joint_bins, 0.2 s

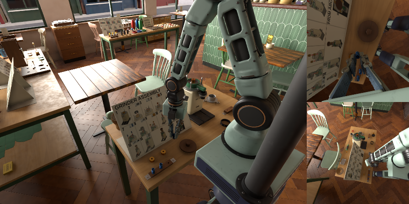R joints -13 22 2 143 -2 16 76, 310 71 131, -1 0 -100, -87 -50 0, 13. Torso joints 422. Base. Camera -136 486 734, 68 -46 -57, -58 -82 -3

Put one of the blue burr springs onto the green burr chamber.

156 117 131 118 128 148 103 15 128 128 128 128
